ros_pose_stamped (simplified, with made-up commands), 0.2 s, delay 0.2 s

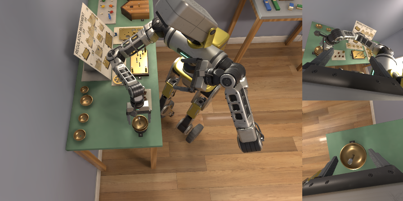R 439 -9 90, 24 29 -93, 76 -65 0, 94. L 249 68 406, 23 -85 -47, -84 -42 34, 110. Base. Camera 689 332 1118, -33 -33 -88, -70 72 -1
right_pose: {position: {x: 0.4390, y: -0.0089, z: 0.0895}, orientation: {x: -0.892, y: -0.410, z: -0.175, w: 0.081}}
right_gripper: {position: 0.0943}
left_pose: {position: {x: 0.2490, y: 0.0679, z: 0.4056}, orientation: {x: 0.771, y: -0.378, z: 0.339, w: 0.384}}
left_gripper: {position: 0.1100}
base: {forward: 0.0000, left: 0.0000, turn_left: 0.000}

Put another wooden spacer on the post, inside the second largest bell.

right_pose: {position: {x: 0.4222, y: -0.0187, z: 0.1583}, orientation: {x: -0.886, y: -0.424, z: -0.170, w: 0.081}}
left_pose: {position: {x: 0.2489, y: 0.0680, z: 0.4057}, orientation: {x: 0.771, y: -0.378, z: 0.339, w: 0.384}}
